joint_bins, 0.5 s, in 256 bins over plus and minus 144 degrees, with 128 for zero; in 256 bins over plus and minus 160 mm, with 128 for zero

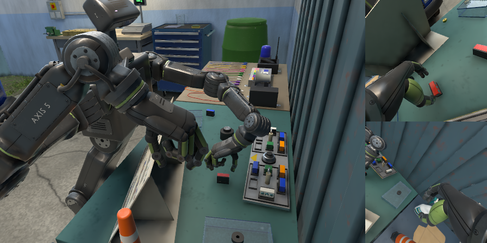R joints 108 82 -66 101 97 -94 7, 405 -418 382, 0 0 -100, 96 26 0, 35, tips 15 22 124, 24 72 125, 7 72 125, -10 40 66, -22 39 60. L joints 80 -1 -91 55 114 -102 -119, 425 -30 68, 0 0 -100, 100 6 0, 59, tips 15 -10 124, 24 -84 125, 7 -84 125, -10 -40 66, -21 -39 59. Torso joints 464. Base. Camera 543 -759 660, -30 83 -48, 95 31 -5

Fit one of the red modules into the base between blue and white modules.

128 128 128 128 128 128 128 95 128 128 128 128 128 128 128 128 128 128 128 128 128 128 128 125 127 128 125 126 130 126 157 128 128 128 128 128 128 128 128 128 128 128 128 128 128 128 128 128 128 128
